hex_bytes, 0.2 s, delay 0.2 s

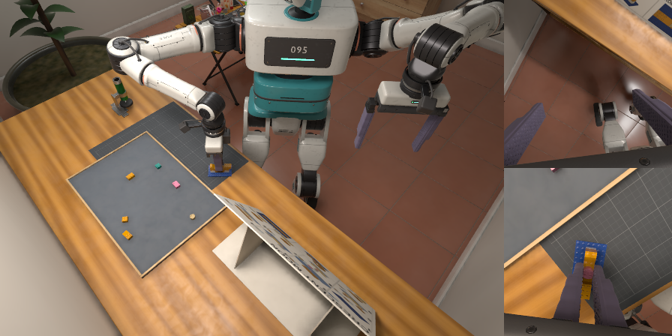R -112 829 639, 0 100 0, -1 0 100, 14. L 328 567 502, 0 100 0, -100 0 7, 128. Base. Camera 1665, 0 80 60, 100 0 0

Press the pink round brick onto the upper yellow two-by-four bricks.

800800800800800800C90800800800800800800000800800800
